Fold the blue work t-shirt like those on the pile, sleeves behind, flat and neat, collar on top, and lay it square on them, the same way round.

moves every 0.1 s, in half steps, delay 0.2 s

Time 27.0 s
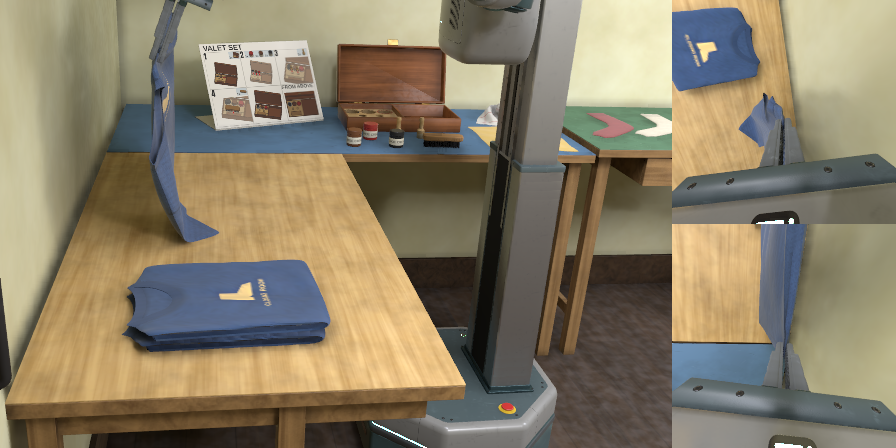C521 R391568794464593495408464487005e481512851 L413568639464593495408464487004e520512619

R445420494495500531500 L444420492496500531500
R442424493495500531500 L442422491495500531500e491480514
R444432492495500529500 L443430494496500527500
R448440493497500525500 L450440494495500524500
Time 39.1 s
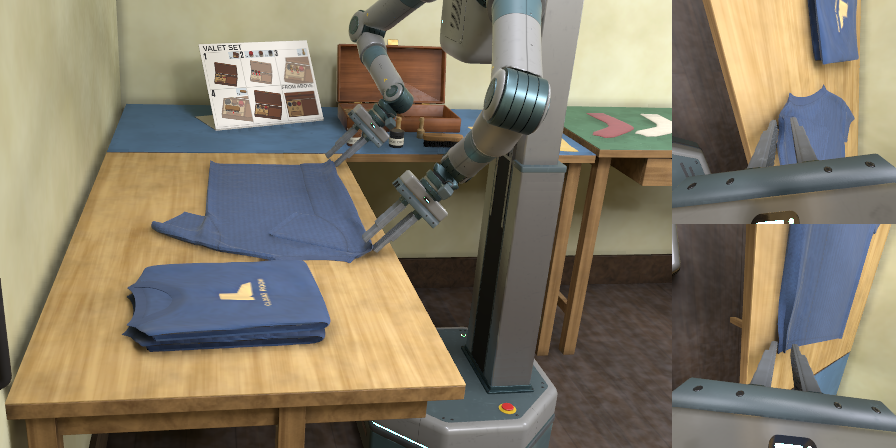C521 R505669810430571490429430490025e530582888 L527669654430571490430429490025e583571594

R502452501505500471505 L502454501503500470504
R479454497506500463500 L477452502504500462500
R463458494506500459503 L463456505506502459503
R444464487504500458500 L444462511504506458500
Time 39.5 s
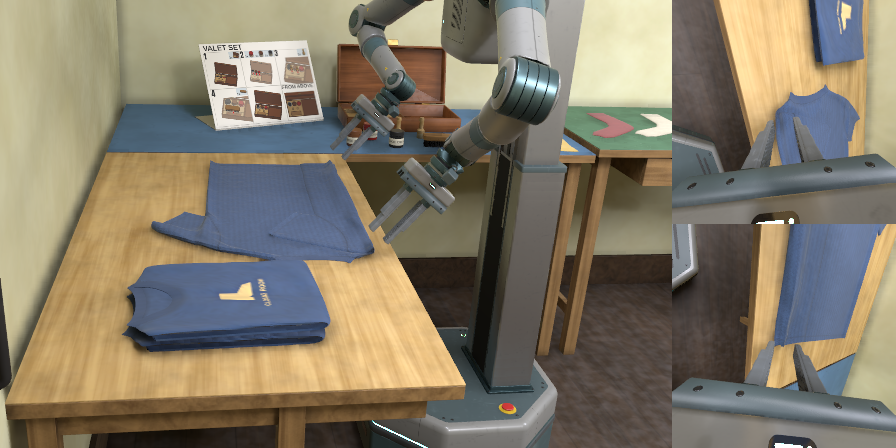C521 R509662811438578492423438489035e529578891 L531663655438578490423437489035e585565592

R429468478504500458500 L426466516504508458503e412452505
R414474471503500460500 L410472522503508460500
R405478467504500462505e410432456 L400476524502508461500
R401482465504500462500 L395480526502508461500
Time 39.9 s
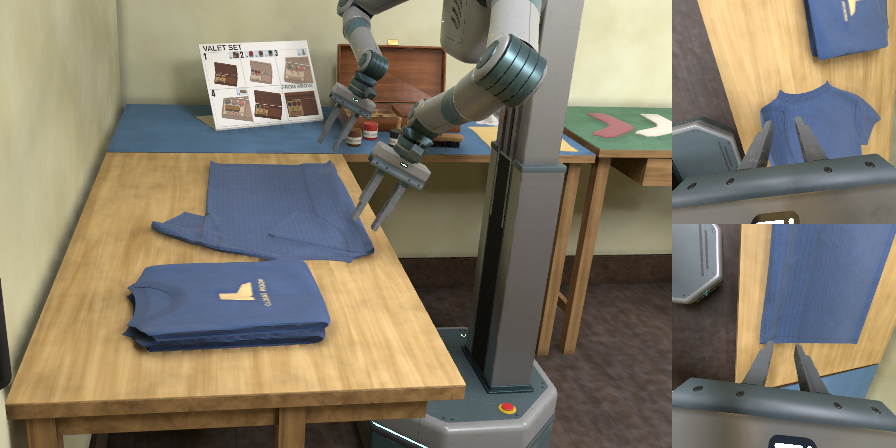C521 R499657808457590495411457487038e520566891 L521657656457590494410457491041e577557590

R401484465505502465500 L392480527502508463503
R404488464504502469500 L390480528502508468500
R407490463503502475500 L388480527503510475500
R409494464500500480500 L386482526503510479500e392476556
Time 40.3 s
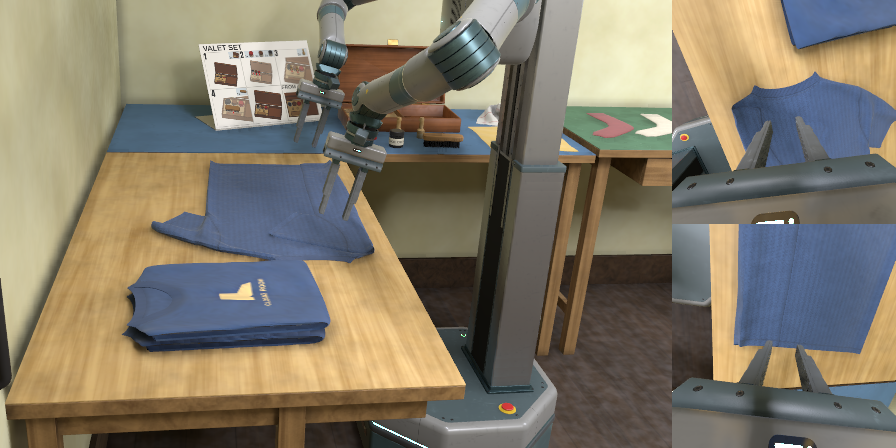C521 R483655803477597497404477486043e506556883 L503654660477597496403476495044e558551595

R410494467500500485500 L386482526501512483500e398476558
R410496467500500487500 L384484526500512487500
R413498468501500487500 L383484525501512487500
R415498469501500487500 L383486525501512489500
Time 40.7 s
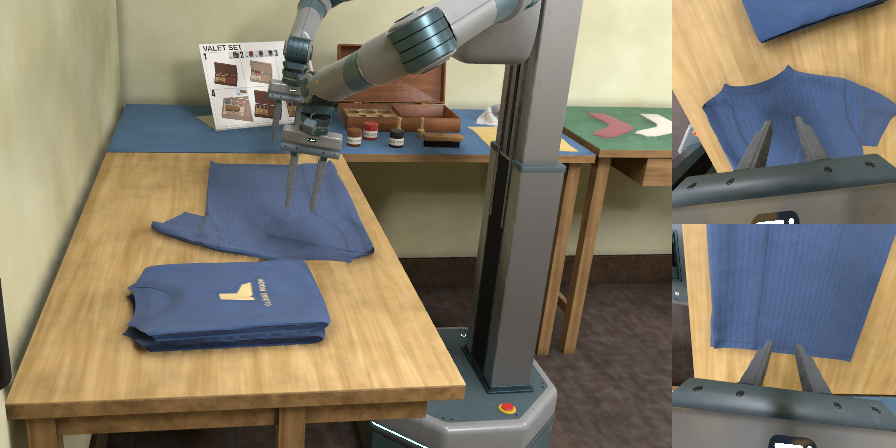C521 R468654797488599499402488486043e497552874 L484652664488599498401488500044e540547603

R419498469501500487500 L385488524501512489500
R427496473502500490500 L394490524501512489500
R438496476502500492500 L407492521500510491500
R454496481501500494500 L426494516501508494500
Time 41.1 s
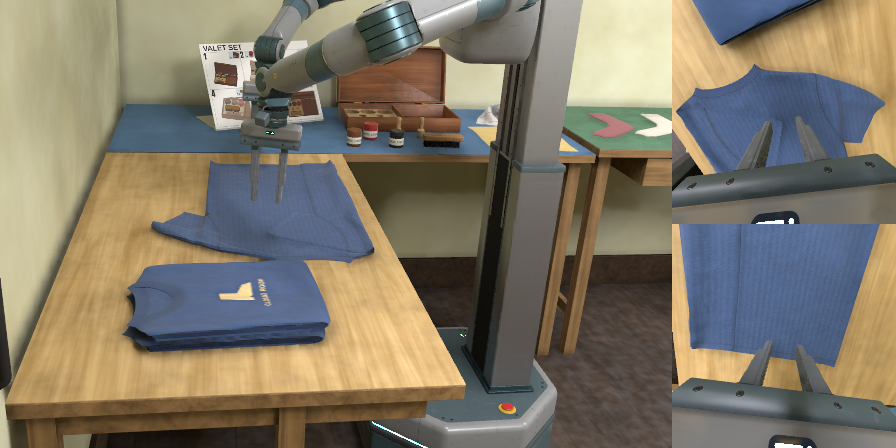C521 R454654792496600499401496486043e490551864 L465650667495600499400495507044e526546613

R467498487500500496500 L446494512500506496500
R482498492e486498474 L468496507
R491498496 Le484498519
hold
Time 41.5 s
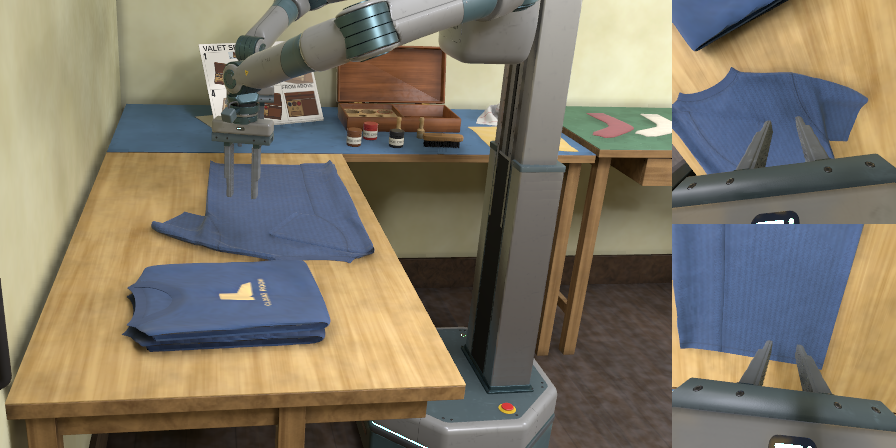C521 R446654789500600500401500486043e486552857 L453649670500600500401500512044e517547623

hold
hold
hold
B503498500
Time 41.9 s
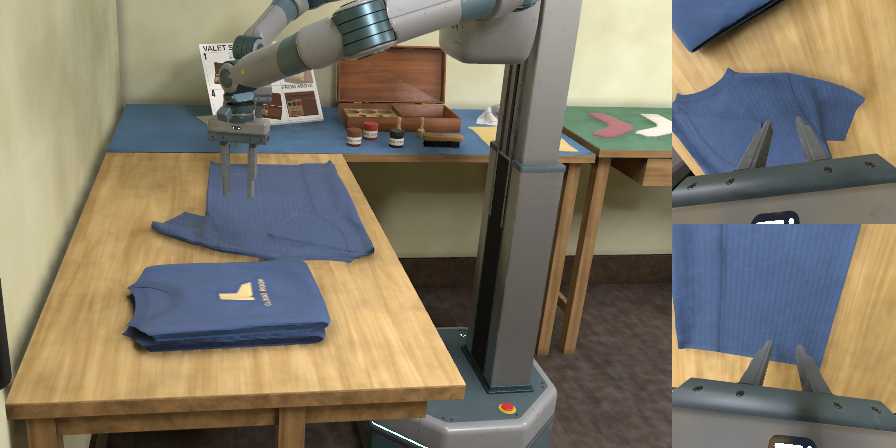C521 R445654789500600500401500486043e485551855 L451649670500600499401500512044e515546625

B512494500
B523487500
B533482500
B538479500
